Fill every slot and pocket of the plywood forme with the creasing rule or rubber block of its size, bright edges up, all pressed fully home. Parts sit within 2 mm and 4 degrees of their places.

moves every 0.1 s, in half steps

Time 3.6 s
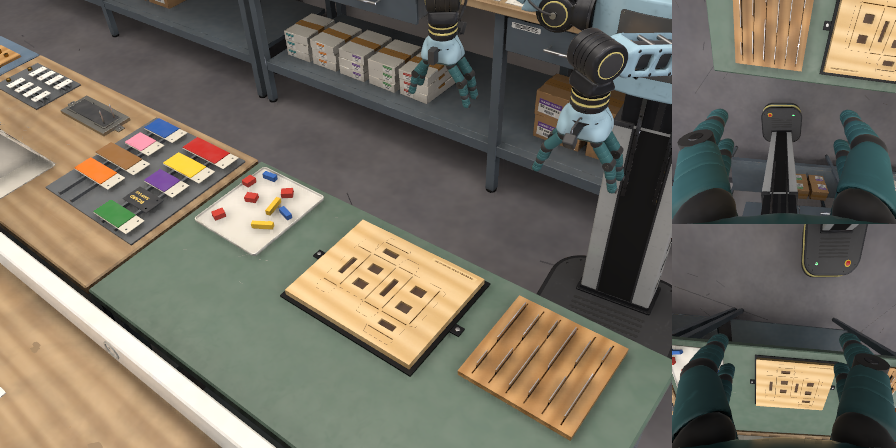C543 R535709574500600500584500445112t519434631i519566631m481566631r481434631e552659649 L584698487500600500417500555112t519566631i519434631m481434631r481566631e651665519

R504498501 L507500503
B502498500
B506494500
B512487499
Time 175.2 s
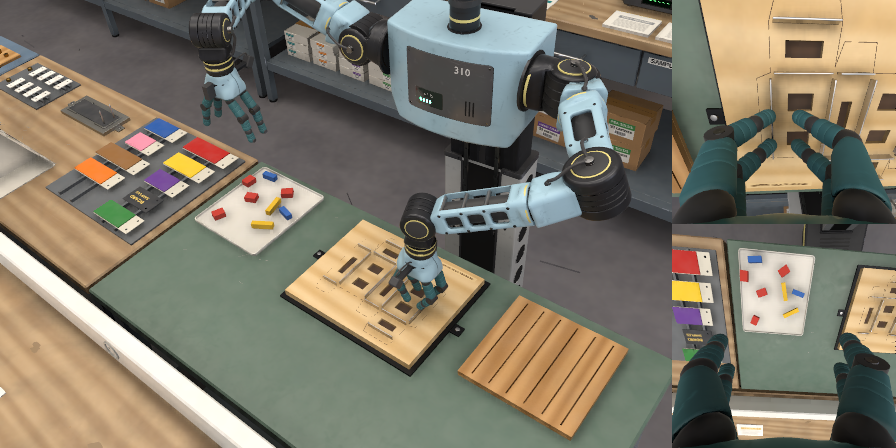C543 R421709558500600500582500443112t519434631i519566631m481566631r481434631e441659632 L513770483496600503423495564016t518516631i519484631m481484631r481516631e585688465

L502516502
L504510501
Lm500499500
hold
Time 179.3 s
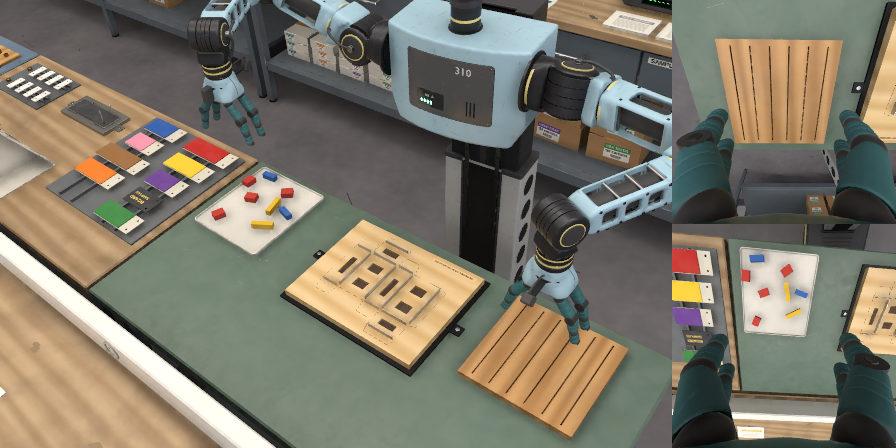C543 R419713560500600500582500443112t519434631i519566631m481566631r481434631e440663634 L566744446500600501423499564112t518566631i519434631m481434631r481566631e635685480

R471634521499480496500e470632515
R491656497502468498500e468648492
R518658466502458500500e472652470
R542640440500452502500e479644453
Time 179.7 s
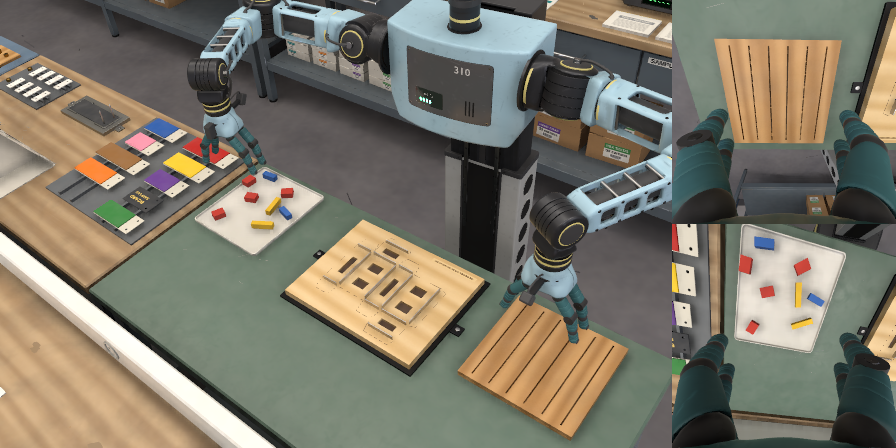C543 R416738561504600500590497457112t519434631i519566631m481566631r481434631e435688635 L566744446500600500423500564112t518566631i519434631m481434631r481566631e635685480

R554610425499452506500e483614438
R551576434499460506500e490582443
R535542457499474506500e495548462
R519516480e499522482
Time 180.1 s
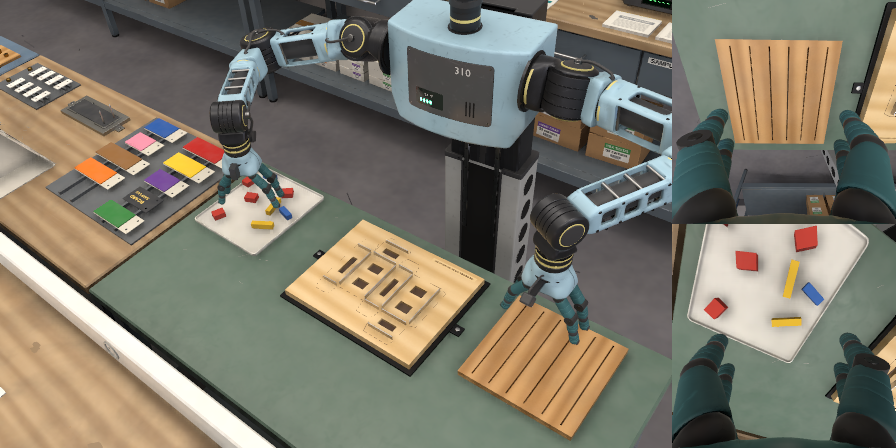C543 R423754550501600501598499481112t519434631i519566631m481566631r481434631e432704625 L566744446500600501423500564112t518566631i519434631m481434631r481566631e635685480

hold
hold
hold
hold
hold
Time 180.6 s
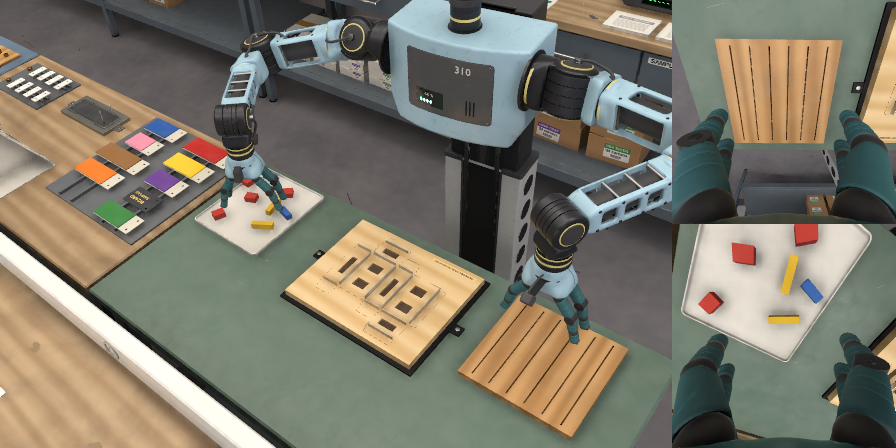C543 R424754549500600500598500482112t519434631i519566631m481566631r481434631e432705625 L566744446500600501423500564112t518566631i519434631m481434631r481566631e635685480

hold
R503498504
hold
hold
hold
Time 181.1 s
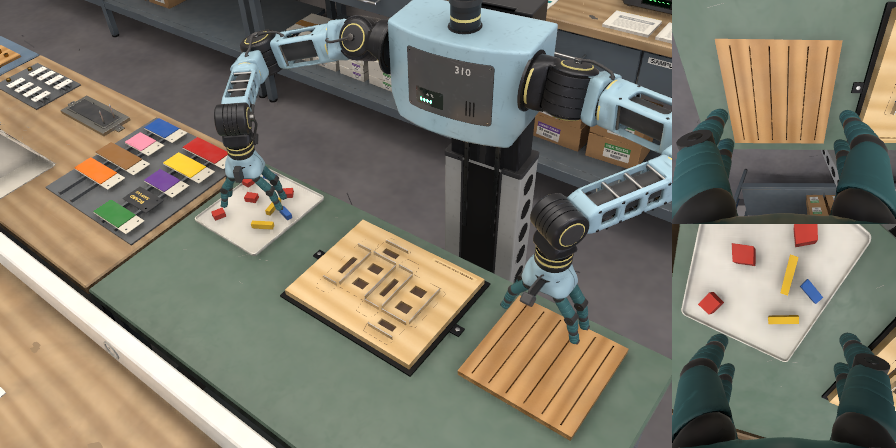C543 R424754549500600500598500482112t519434631i519566631m481566631r481434631e432704625 L566744446500600501423500564112t518566631i519434631m481434631r481566631e635685480

R501534504486500502500t500503500i500497500m500497500r500503500
R499568504472498505500t500512500i500488500m500488500r500512500
R499582508461498507500t500512500
R501568508459498507500t500511500i500489500m500489500r500511500
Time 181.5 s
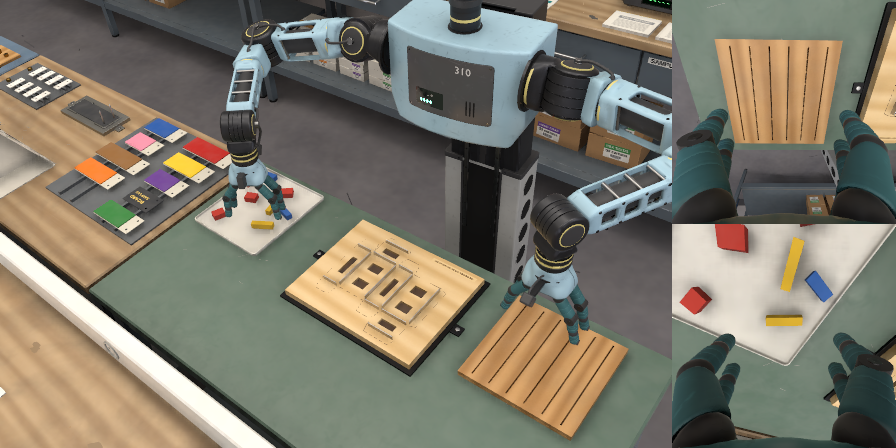C543 R424763549498599488599500483097t519444631i519557632m481557632r481443632e434699631 L566744446500600501423499564112t518566631i519434631m481434631r481566631e635685480

R503540508469500506500t500511500i500489500m500489500r500510500
Rt500511500i500489500m500489500r500511500
Rt500511500i500489500m500489500r500511500
Rt500504500i500491500m500491500r500509500
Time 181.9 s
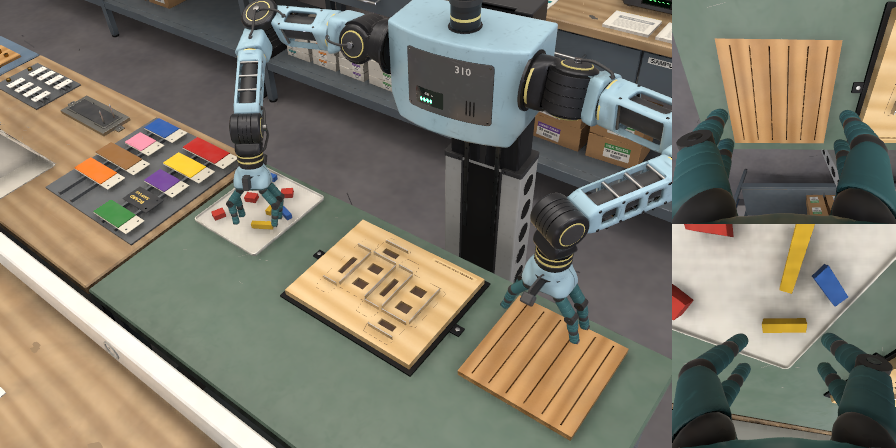C543 R424768549495597475599500483072t519457631i519545632m481545632r481455632e435690635 L566744446500600501423500564112t518566631i519434631m481434631r481566631e635685480

Rt500504500i500496500m500496500r500504500
Rt500500499i500500499m500500499r500500499
R500502502t500508499i500490499m500490499r500510499
R502514500t500503500i500494500m500494500r500506500
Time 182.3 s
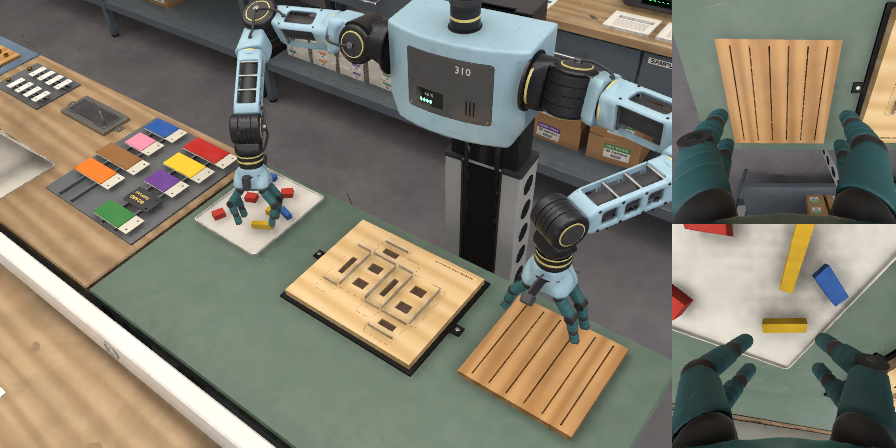C543 R424769549496597475599500483059t519462631i519538631m481538631r481462631e435690635 L566744446500600500423500564112t518566631i519434631m481434631r481566631e635685480

R502528500t500511499i500483498m500483498r500517498
R502534500500498500500t500497500i500503500m500503500r500497500
R500532502i500506500m500506500
R502522502
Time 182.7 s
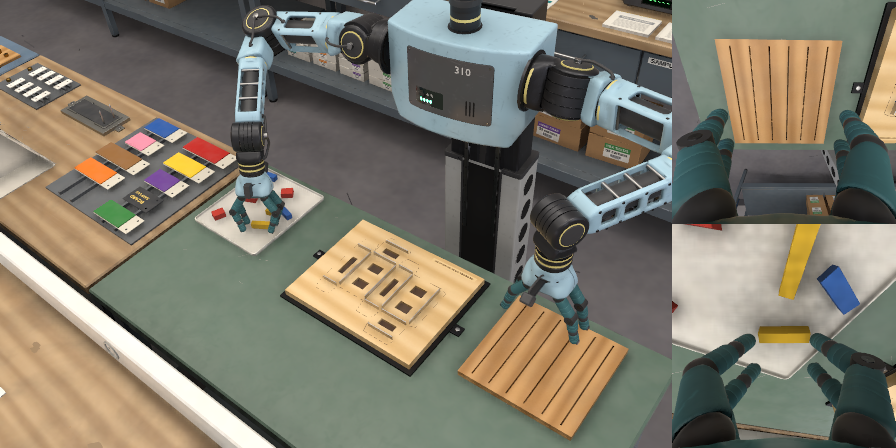C543 R424774549496597475599500484058t519462631i519536631m481536631r481464631e435694635 L566744446500600501423500564112t518566631i519434631m481434631r481566631e635685480

hold
hold
hold
Rt500506500i500494500m500494500r500506500
Rt500512500i500488500m500488500r500512500
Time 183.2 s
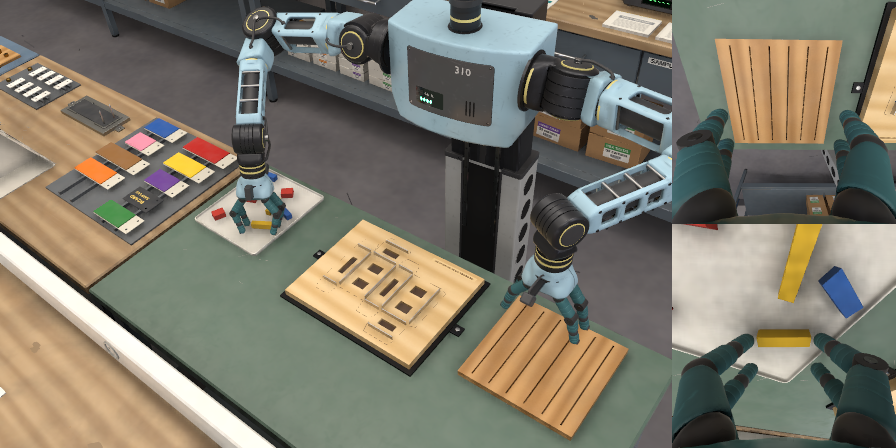C543 R424775549496597475599500484057t519463631i519537631m481537631r481463631e435695634 L566744446500600501423500564112t518566631i519434631m481434631r481566631e635685480

Rt500512500i500488500m500488500r500512500
Rt500512500i500492500m500488500r500512500
Rt500501500i500498500m500498500r500502500
R500500502t500509498i500482497m500488497r500512497
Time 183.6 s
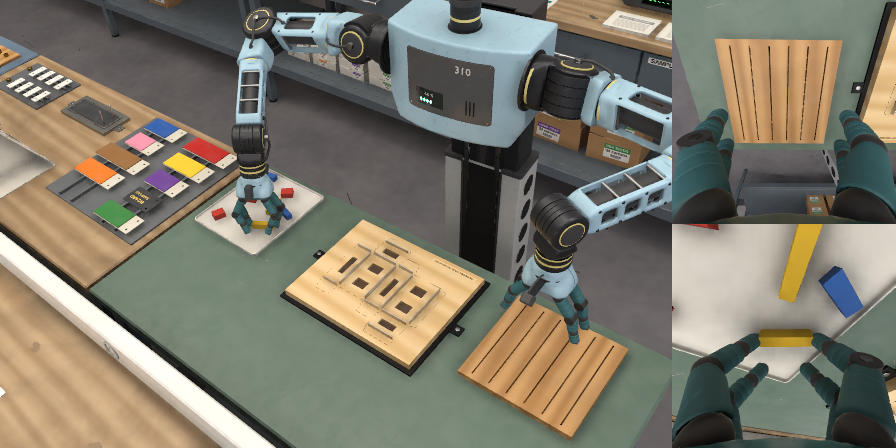C543 R424775549496597475599500484050t519469632i519535632m481526631r481474631e435695634 L566744446500600500423500564112t518566631i519434631m481434631r481566631e635685480

Rt500518495i500467490m500476491r500524491
Rt500525491i500459484m500468485r500532485
Rm500476488r500524488
Rt500528490i500457482m500485492r500515492
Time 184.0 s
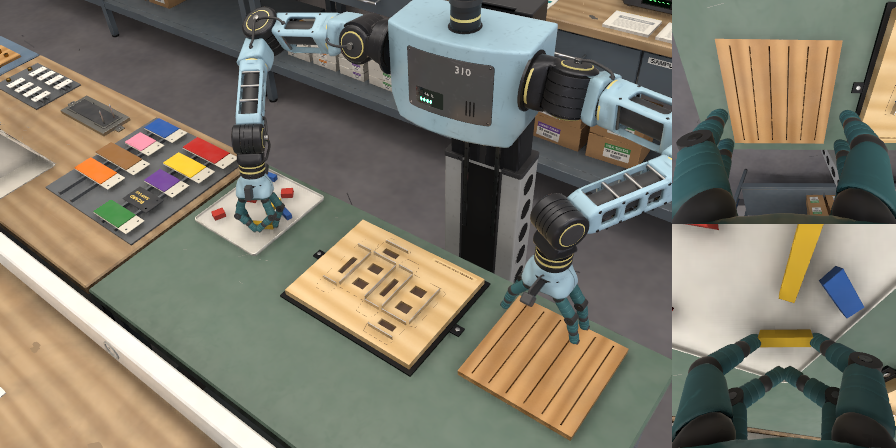C543 R424775549496597475599500484047t519470630i519533631m481506624r481495624e435695634 L566744446500600501423500564112t518566631i519434631m481434631r481566631e635685480

R502496502t500528491m500488494r500512494
R502484502
R502468500
R509458494500494500500
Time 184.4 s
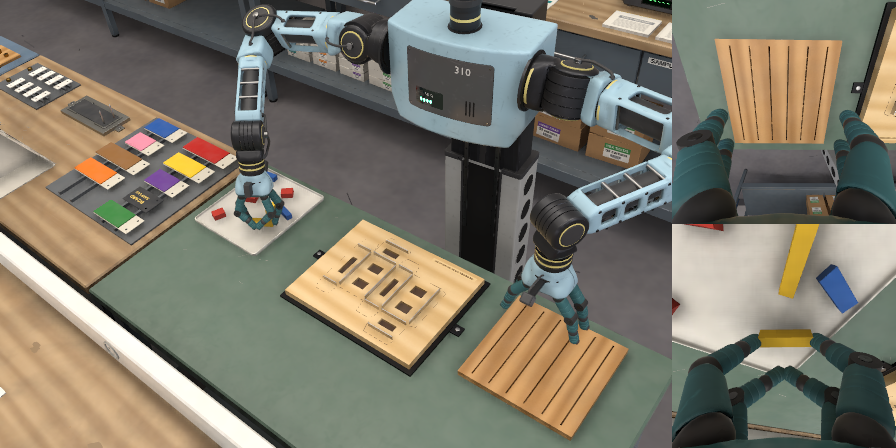C543 R424772549496597474599500484047t519470630i519534631m481506624r481495624e435694635 L566744446500600501423500564112t518566631i519434631m481434631r481566631e635685480

R522456486500486500500
R545462470500476500500
R567468453498470500500
R589480439500464500500
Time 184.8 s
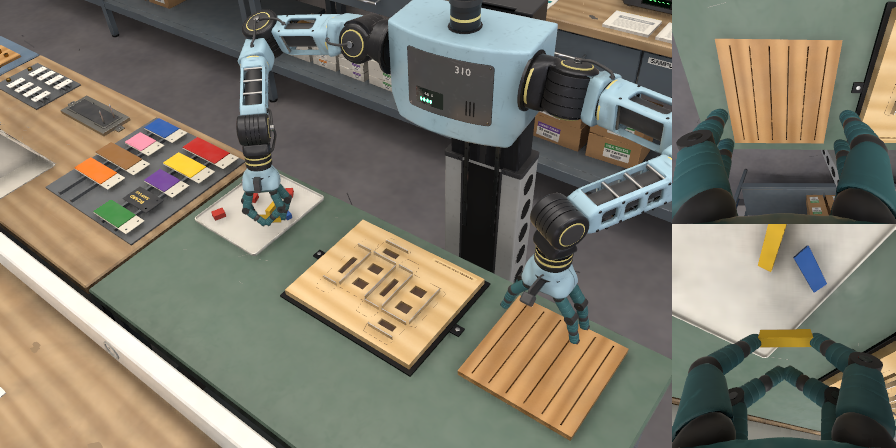C543 R433766543499597474600500498047t519470630i519533631m481506624r481495624e435697633 L566744446500600500423500564112t518566631i519434631m481434631r481566631e635685480

R603488429500462498500
R612496421500462498500
R613498419500462500500
R613498419498462500500
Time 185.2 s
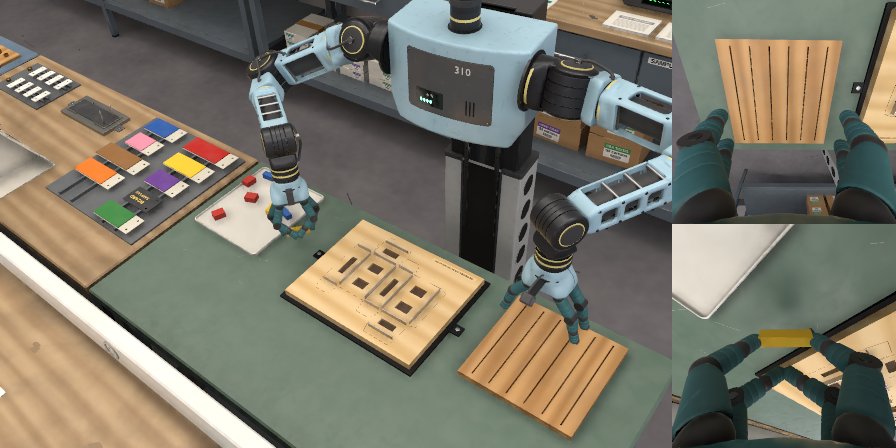C543 R452765529506597475598500521047t519470630i519533631m481506624r481495624e435716620 L566744446500600500423500564112t518566631i519434631m481434631r481566631e635685480

R614498421498462500500
R614498421498462500500
R614498421498464500500
R614498421498464498500
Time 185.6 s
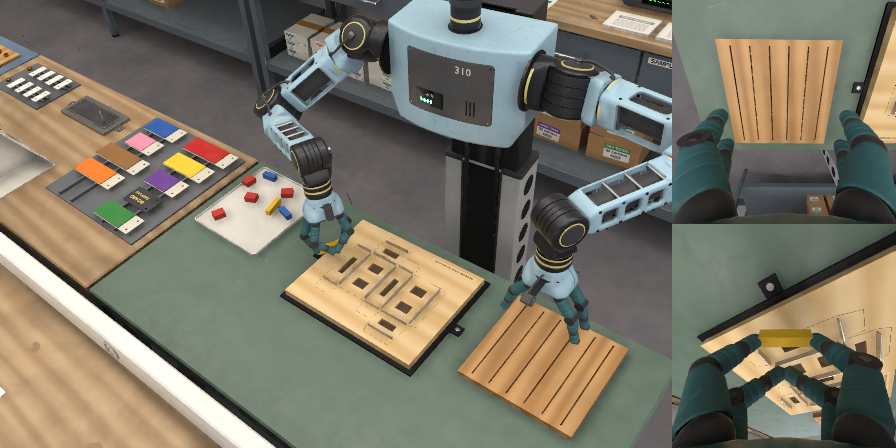C543 R472765514511597477590500543047t519470630i519533631m481506624r481495624e439729600 L566744446500600500423500564112t518566631i519434631m481434631r481566631e635685480

R614498423500462498500
R614498423500462500500
R610498423498462500500
R598500432498464500500
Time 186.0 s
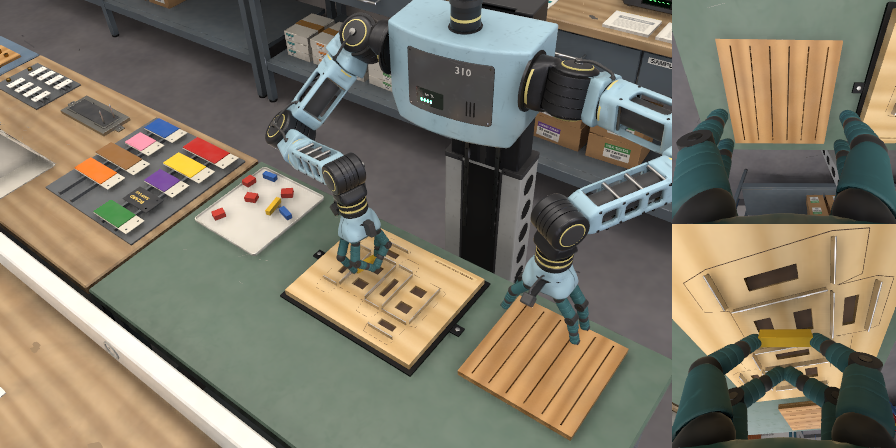C543 R492765500516597480578500563047t519470630i519533631m481506624r481495624e448732579 L566744446500600500423500564112t518566631i519434631m481434631r481566631e635685480

R582502445498464498500
R556510462498468498500
R537516477498476498500
R517514491498486498500
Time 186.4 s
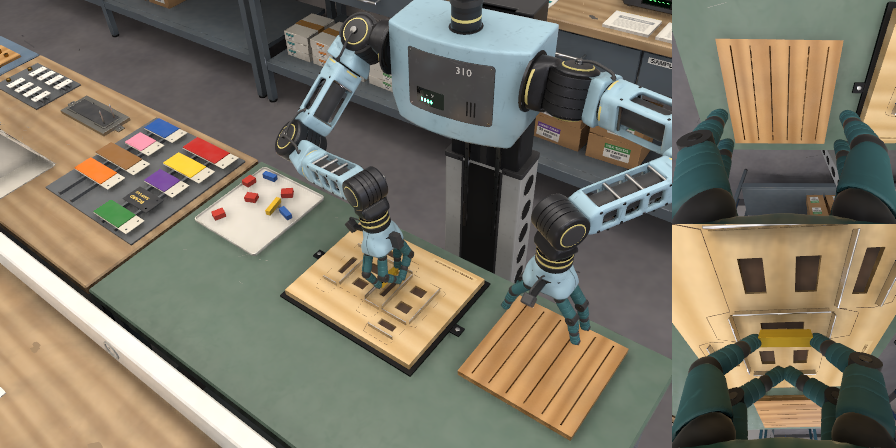C543 R502767493519597483565500576047t519470630i519533631m481506624r481495624e454732567 L566744446500600501423499564112t518566631i519434631m481434631r481566631e635685480

hold
hold
hold
hold
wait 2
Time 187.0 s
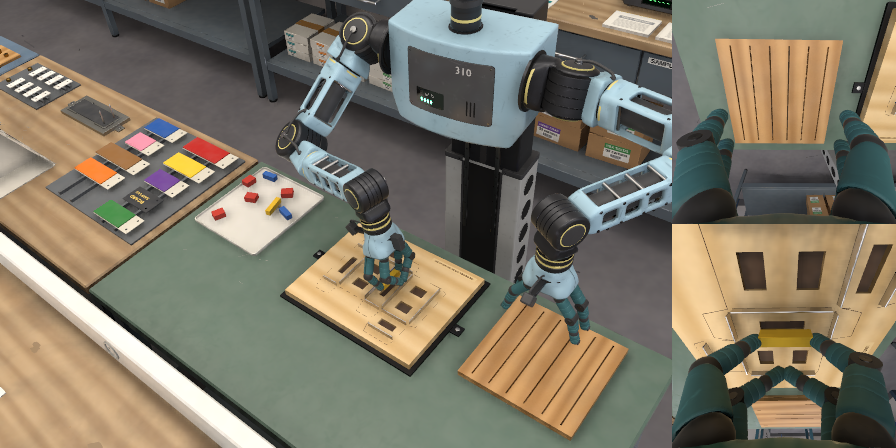C543 R502767493520596483564500577047t519470630i519533631m481506624r481495624e454732567 L566744446500600501423499564112t518566631i519434631m481434631r481566631e635685480

hold
R498498502
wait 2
R496510501504496501500
R494520499509494503500
R496522499
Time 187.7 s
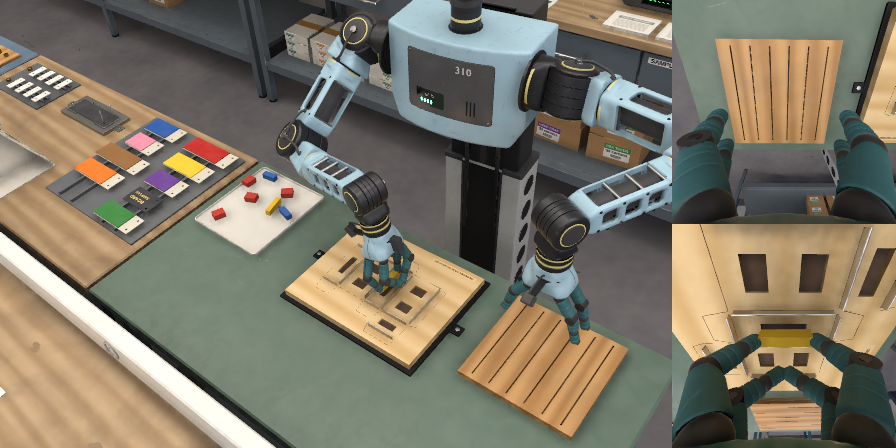C543 R501769492520597486563499578047t519470630i519533631m481506624r481495624e455732566 L566744446500600501423499564112t518566631i519434631m481434631r481566631e635685480

R498516500
R500508500
R502504502500500500500
R502504502
